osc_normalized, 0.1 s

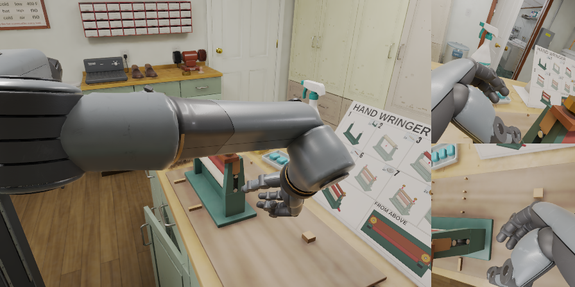R 578 -203 153, -62 63 -47, 69 15 -71, 38, tips 17 19 124, 26 74 125, 6 74 125, -13 40 67. L 506 227 168, 34 -83 -44, -94 -27 -21, 49, tips 17 -14 124, 27 -79 125, 6 -79 124, -15 -79 121. Base. Camera 409 -676 503, 16 89 -42, 98 -18 -2

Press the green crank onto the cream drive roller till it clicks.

[0.000, 0.000, 0.000, 0.000, 0.000, 0.000, 0.19, 0.000, 0.000, 0.000, 0.000, 0.000, 0.000, 0.000, 0.000, 0.000, 0.000, 0.000, 0.000, 0.008, 0.030, 0.033, 0.000, 0.000, 0.000, -0.01, 0.000, 0.000, 0.000, 0.000, 0.000, 0.000, 0.000, 0.000, 0.000, 0.000, 0.000, 0.000, 0.000, 0.000, 0.000]
